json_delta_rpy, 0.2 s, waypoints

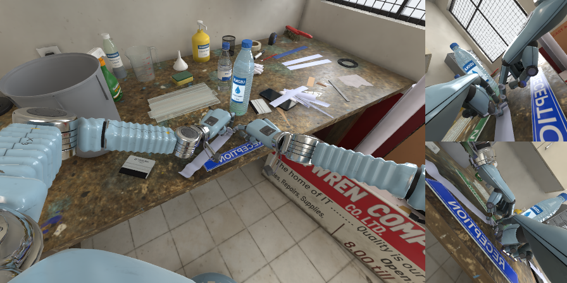R 581 25 916, 26 -2 -97, 62 77 15, 0, tips 35 119 86, 32 166 127, 6 62 69, -9 58 63, -21 58 57. L 603 118 932, 34 -11 -93, -89 28 -36, 0, tips 17 -73 126, 16 -109 128, 7 -69 81, -10 -63 72, -21 -61 62. Head 17 49. Camera 101 23 1434, 63 20 -75, 30 -96 0

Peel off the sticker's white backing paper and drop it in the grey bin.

{"right": {"position": {"x": 0.3, "y": -0.1, "z": -0.5}, "rotation": {"roll": -0.1, "pitch": 0.1, "yaw": 0.0}, "thumb": {"thumb_x": 0.2, "thumb_y": -0.1, "thumb_z": 0.0}, "index": {"index_x": 0.2, "index_y": 0.0, "index_z": 0.8}, "middle": {"middle_x": -0.1, "middle_y": -0.7, "middle_z": 0.4}, "ring": {"ring_x": -0.3, "ring_y": -0.1, "ring_z": 0.0}, "little": {"little_x": 0.2, "little_y": 0.2, "little_z": 0.6}}, "left": {"position": {"x": 1.9, "y": -0.2, "z": -2.0}, "rotation": {"roll": 1.9, "pitch": 5.8, "yaw": 0.1}, "thumb": {"thumb_x": -1.3, "thumb_y": 1.3, "thumb_z": 0.3}, "index": {"index_x": 0.2, "index_y": 0.6, "index_z": 0.0}, "middle": {"middle_x": 0.2, "middle_y": -0.5, "middle_z": 0.0}, "ring": {"ring_x": 0.6, "ring_y": -0.1, "ring_z": -0.8}, "little": {"little_x": 0.5, "little_y": -0.1, "little_z": 0.2}}}
